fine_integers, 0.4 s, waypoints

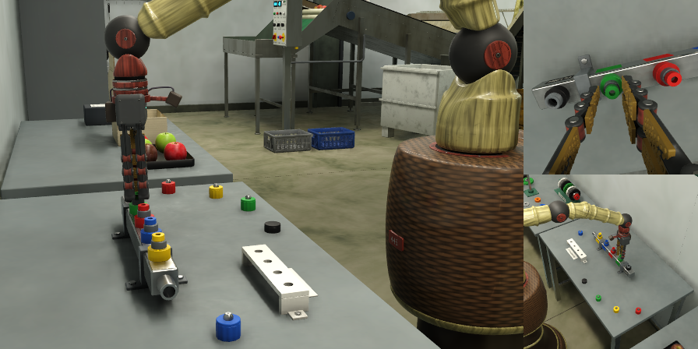R 715 -76 934, -2 1 -100, 13 99 0, 32. Camera 788 1126 1242, -25 -94 -23, -97 26 0
71527,-7642,93415,-2000,-31132,-86,3159

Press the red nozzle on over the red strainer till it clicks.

67465,-21675,95509,-5731,-33424,613,5158
